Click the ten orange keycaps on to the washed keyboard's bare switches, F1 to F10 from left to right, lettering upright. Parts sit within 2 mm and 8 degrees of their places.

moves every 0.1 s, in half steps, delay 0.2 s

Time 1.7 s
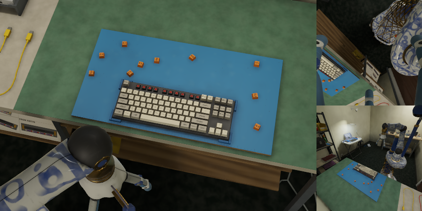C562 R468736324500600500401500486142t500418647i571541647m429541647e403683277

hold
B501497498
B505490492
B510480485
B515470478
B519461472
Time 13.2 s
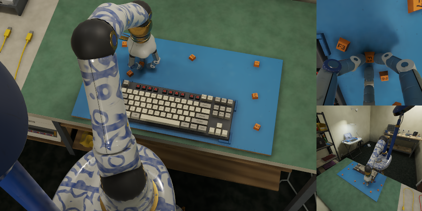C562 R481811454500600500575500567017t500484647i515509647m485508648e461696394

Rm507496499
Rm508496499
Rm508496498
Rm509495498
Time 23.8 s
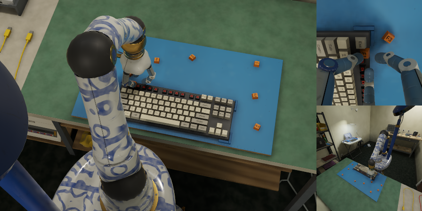C562 R477804435500600500568500574024t500480647i517510647m483510647e463686378

R493492497500470500500
Rt500499500
hold
hold
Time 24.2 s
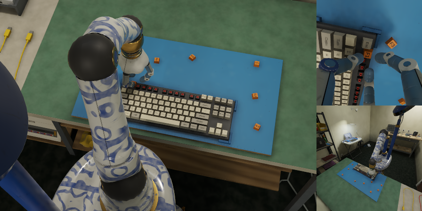C562 R475803435500600500552500586024t500480647i517510647m483510647e464685376

R503504499500502500500
R503510499500504500500
R501512498
R500512500
R501510503
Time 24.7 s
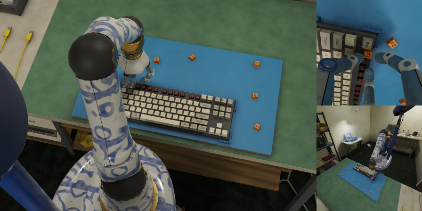C562 R476805435500600500553500585024t500480647i517510647m483510647e464685377

R501506503
R500504500
R500504500
R501502503
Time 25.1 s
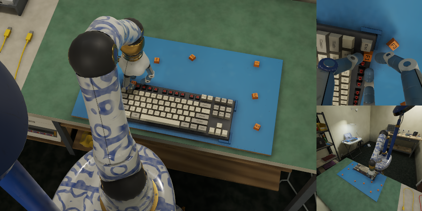C562 R476806435500600500553500585024t500480647i517510647m483510647e464686379

hold
hold
hold
Rt500506500i495497500m505497500
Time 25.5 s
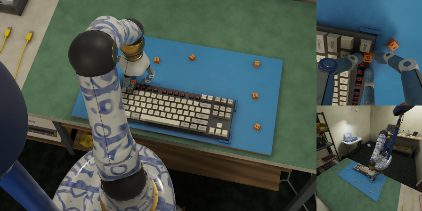C562 R476807435500600500553500585024t500480647i517510647m483510647e464686379

hold
Rt500506500i495497500m505497500
Rt500501500i499500500m505497500
Ri499500499m505497499
Rt500500499m505497499
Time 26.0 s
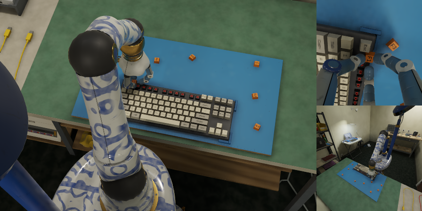C562 R476807435500600500553500585015t500484647i514508648m488507647e464686379

Rm505497499
Rm504498500
Rm504498501
Rt500503499i497497499m502499499
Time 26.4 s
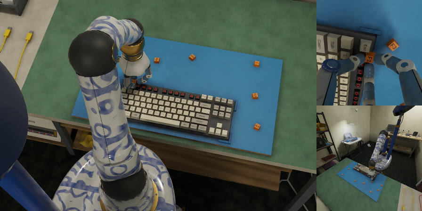C562 R476807435500600500553500585011t500484647i514509647m493504646e464686379

Rt500504498i495497497m502499497
Rt500505498i494496497m503499497
Ri495497498
Rt500504499m502499499
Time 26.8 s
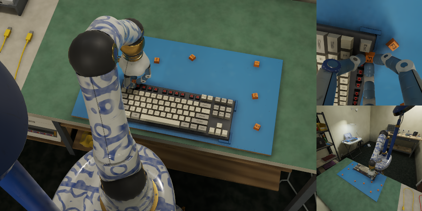C562 R476807435500600500553500585008t500485646i513508646m495503645e464686379

R500496500
R500492500i495496498
R501488498
R500484500
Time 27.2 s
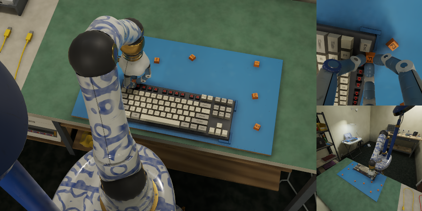C562 R476806435500600500553500585008t500485647i513509647m495503645e464686379

R502482496500504500500
R507482490500508500500
R512486484500512500500
R515494483500514500500
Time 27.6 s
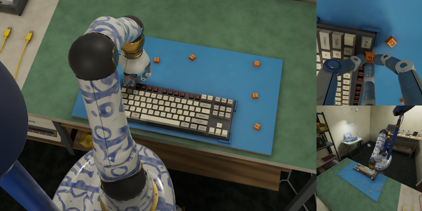C562 R476802434500600500556500583008t500485647i513508647m495503645e464684375

R511500485500510500500
hold
hold
hold
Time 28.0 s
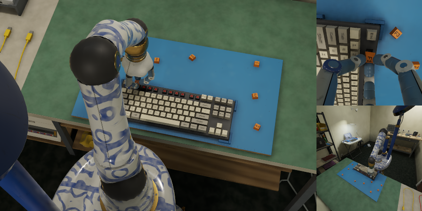C562 R479801431500600500562500579008t500485647i513508647m495503645e465683373

R500502500500496500500
R502506501500494500500
R502508501500496500500
R502508501
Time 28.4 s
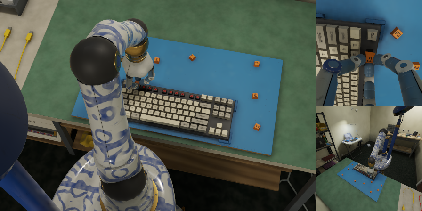C562 R479802431500600500560500580008t500485647i513508647m495503645e465684374

hold
R500502500
hold
hold
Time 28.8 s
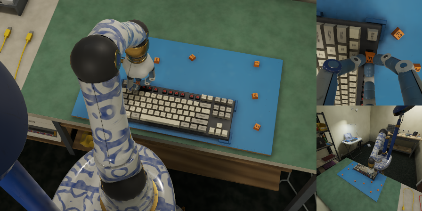C562 R479803432500600500559500581008t500485647i513508647m495503645e465684375

hold
Rt500502499i497498498m501500500
Rt500501500i499500500m501500500
Rt500499500i501500500m499500500
Rt500498500i502501500m498501500
Rt500497500i502501500
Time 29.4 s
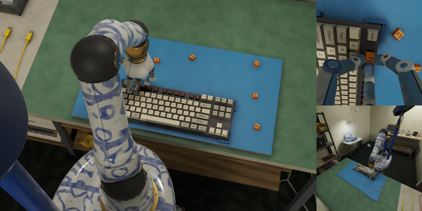C562 R479803432500600500559500581009t500485647i513509647m495503646e465684375

Rt500497500i503501500m497502500
Rm495503500
Rt500500499i501499500m492504501
Rt500501500
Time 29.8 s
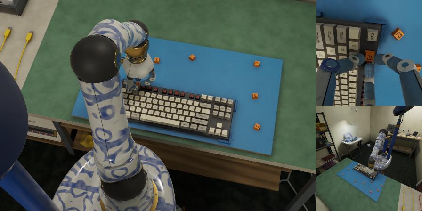C562 R479803432500600500559500581014t500482647i516510647m492505646e465684375

hold
Rm498501500
R500496500i499500499m499501500
R500492500
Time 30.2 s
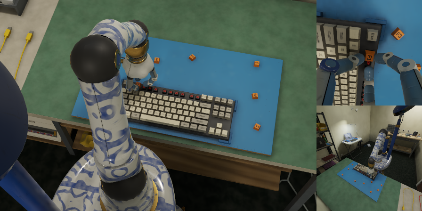C562 R479803432500600500559500581019t500482647i516509647m485508647e465684375

R500488500
R500486500
R500486500
R500490500
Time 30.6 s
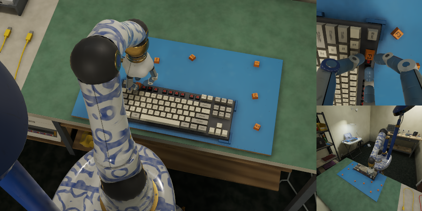C562 R479801432500600500559500581019t500482647i515509646m485509647e466683373

hold
R500498500
hold
hold
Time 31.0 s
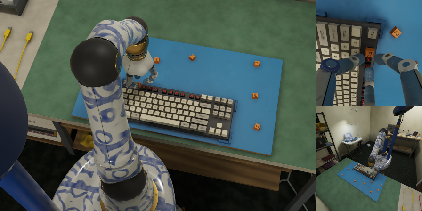C562 R479800431500600500559500581019t500482647i515509646m485509647e466683372

R501500507
R503500512
R506506516
R504510515
R501514512
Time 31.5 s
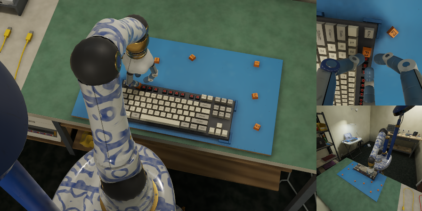C562 R480801434500600500559500581019t500482647i515509646m485509647e466684374

R501516503
R500514500
R500514500
R500518500
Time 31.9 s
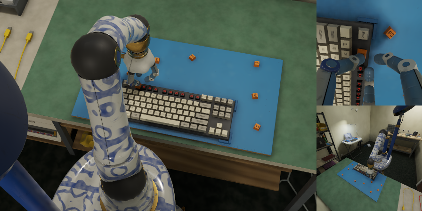C562 R480803435500600500559500581019t500483646i515509646m485509647e465685377

R502520501t500498501
Rt500497502
R503518504t500496503
Rt500495503
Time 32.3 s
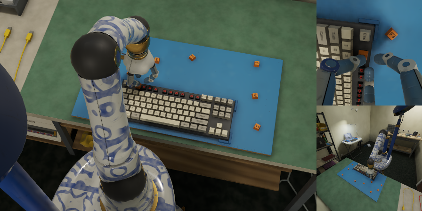C562 R479804435499600499559501581018t500485644i515509646m485509647e465685378

Rt500494504
R503516504t500492504i502501500m498501500
R502502501t500491504
R502488501501498498500t500490504
R497480501501492498500t500491504
R493478506503484499500t500499500
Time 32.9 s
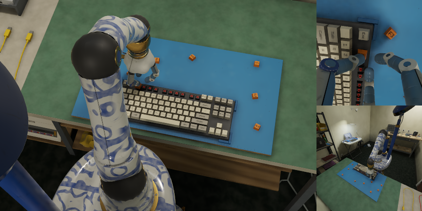C562 R480803435499600499559501581025t500478648i517510646m483510647e465685377

R485480513501460498500t500504498
R477482520500436500500t500505498
R470488526500418500500
R465496528500408500500e493508514
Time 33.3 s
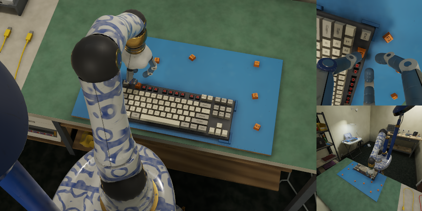C562 R476798438500600500532500595025t500478647i517510646m483510647e466684375

R464500530500404500500
R464500530500404500500
R465498528499404502500
R464500530501404503500
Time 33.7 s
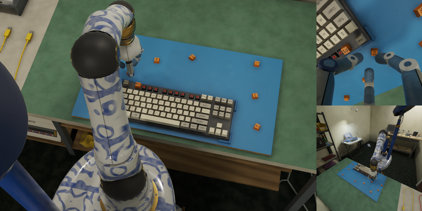C562 R469797444501600500461501592024t500480647i517510646m483510647e465686379

R464500530502404501500
R464500530502402501500
R464500530502402501500
R464500530500404500500
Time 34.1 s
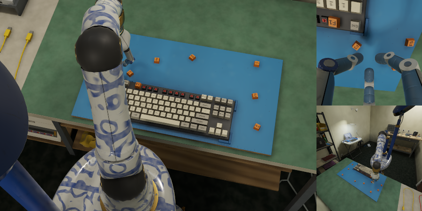C562 R460797452500600500405500532024t500480647i517510646m483510647e466689384

R464500530500404500500
R462500529502402501500
R465506528502404501500e501518527
R465512528502406501500e499522530
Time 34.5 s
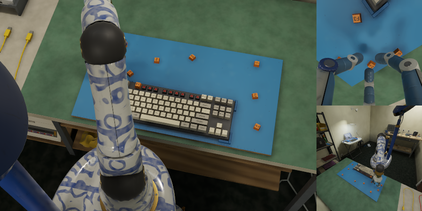C562 R452797458500600500405500467024t500480647i517510646m483510647e468693390

R468522527500414500500e502526534
R475530521500426500500e504528533
R482524514501450503500e503520521
R490514507501476503500
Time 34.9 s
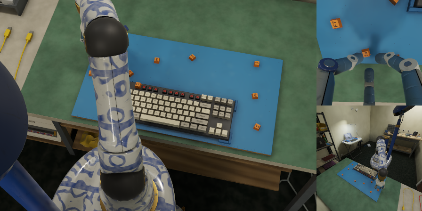C562 R446802463501600499445500416024t500480647i517510646m483510647e468698397

R497506501502490501500
hold
hold
R499512502
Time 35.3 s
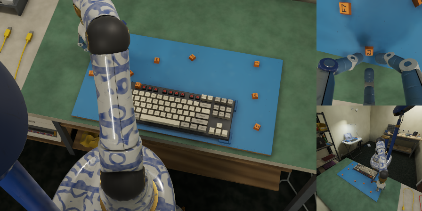C562 R444804464500600500456500410024t500480647i517510646m483510647e468700398

R499526502
R499528502
R500524500
R498518499
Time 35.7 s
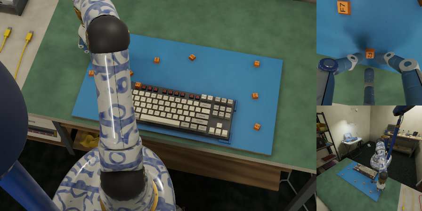C562 R444808465500600500456500410024t500480647i517510646m483510647e468701400

R500512500
R501506498
hold
hold
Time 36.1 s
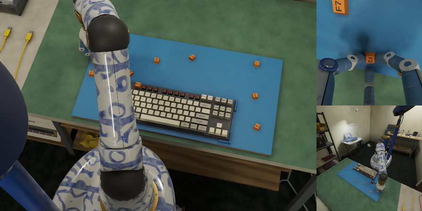C562 R444811465500600500456500410024t500480647i517510646m483510647e467703401

R500502500
Rt500503500i498499500m503499500
Rt500505500i496498500m504498500
Rt500506500m504497500
Rt500506499i496497500m504497500
Rt500507499i496497500m505497500
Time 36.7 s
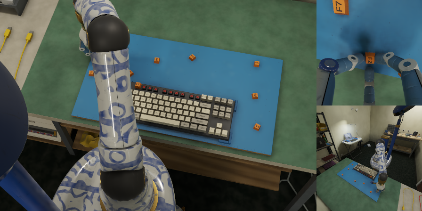C562 R444811465500600501456501410018t500482648i514509646m486508647e467703401

Rt500503499i500499500
Rt500502499i501500500m505497500
Rm505497500
Rm505497500
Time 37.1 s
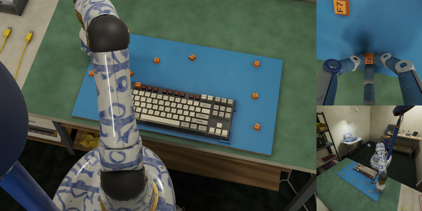C562 R444811465500600501456501410013t500483648i513508647m490506647e467703401

Rt500504499i497498499m502499499
R501502498498502499500t500505498i495496497m503499497
R504496495498508499500i494496497
R508486493500518500500t500505498m503499498
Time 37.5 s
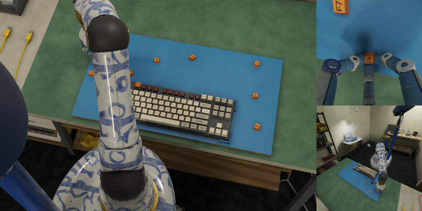C562 R444811465500600501455500411010t500484647i514508647m494503647e467703401

R516466485500542500500
R526450477500566500500i496496498
R534448470500584500500
R540452466497596501500
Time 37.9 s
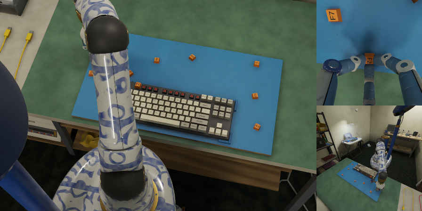C562 R447806462500600500435500424009t500485647i513509646m494504646e467697396

R540470466497600501500
R540486466498602499500
R540496466498600499500
R540498466498600499500
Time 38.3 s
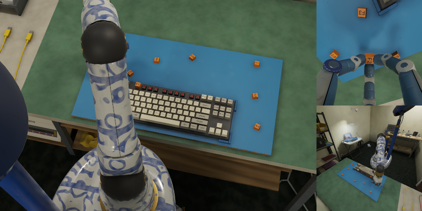C562 R455798455500600501401500487009t500485647i513509647m494504646e467690386

R540500466498600499500
R540500466498600499500
R540500466498600499500
R540500466498600499500
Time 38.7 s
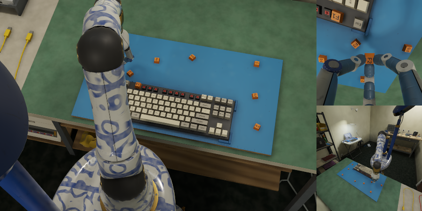C562 R465797446500600500426500567009t500485647i513509647m494504646e467687380

R538500465500600500500e493488477
R541500464500600500500
R540500466498600499500
R540502466498598499500
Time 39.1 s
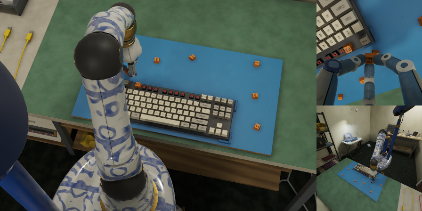C562 R474797438500600501494499600009t500485647i513509647m494504646e466684375

R535510468498590499500
R531518472498578499500
R521516483500552500500
R511512492500526500500
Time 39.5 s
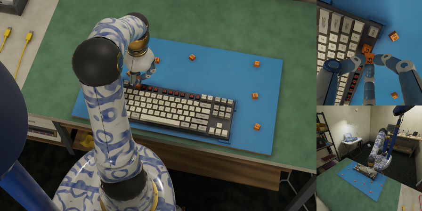C562 R481799432500600500554500584009t500485647i513509647m494504646e467683372

R504506497498510499500
Ri495495497m503500499
R500500500
hold
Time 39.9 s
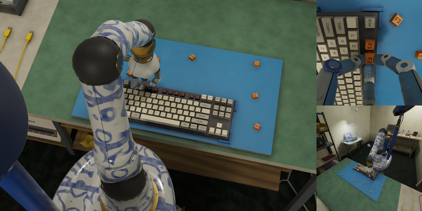C562 R483801430500600499569501573009t500485647i513509647m494504646e466683373

hold
R501504498500498500500
R501510498
R500510500502498501500
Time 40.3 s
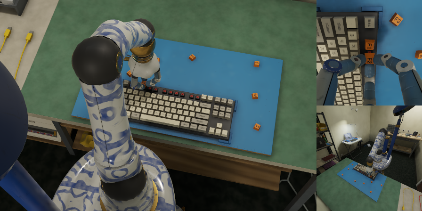C562 R483801430500600499568500573009t500485647i513509646m494504646e466683373

R500508500
R500506500
hold
hold
